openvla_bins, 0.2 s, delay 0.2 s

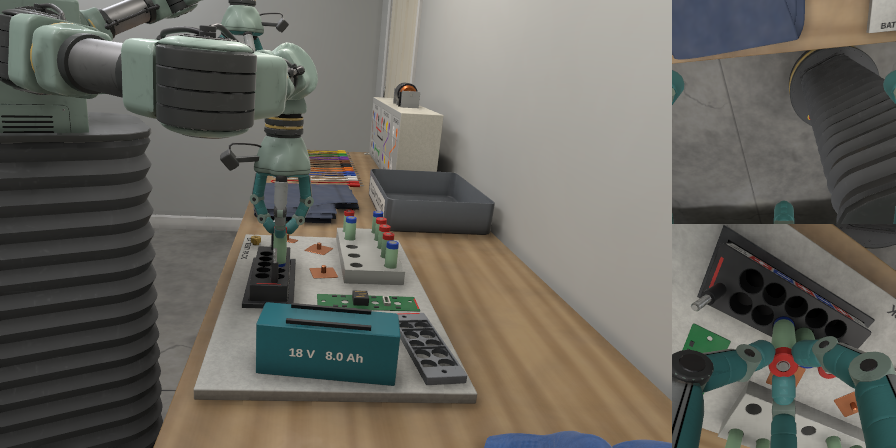R -90 5 838, -7 95 30, -6 -31 95, 15, tips 0 -16 145, 13 7 145, -13 7 146. L -214 -336 1172, -6 95 30, 47 30 -83, 142, tips 0 82 147, 71 -41 147, -71 -41 147. Base. Camera 379, 6 -95 -30

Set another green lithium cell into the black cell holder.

128 132 129 128 128 128 0 128 128 128 128 128 128 127 128 129 128 128 128 128 128 128 255 128 128 128 128 128 128 128 128 128 128 128 128
